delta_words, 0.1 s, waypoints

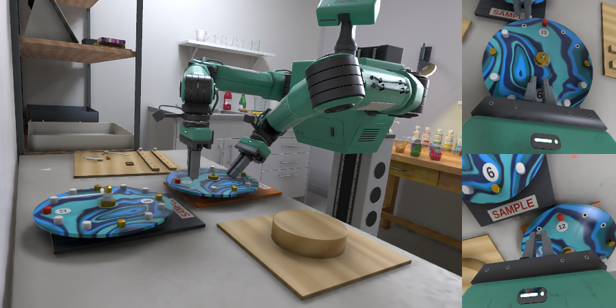R -81 214 791, 0 100 0, -43 0 90, 12. L 23 240 921, -59 73 -34, -51 0 86, 13. Base. Camera 292, 2 19 98, 100 -8 0

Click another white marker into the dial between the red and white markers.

R down 10 near 1 tipaway 0 close 12 L down 7 near 2 tipright 1 open 1 B500500500
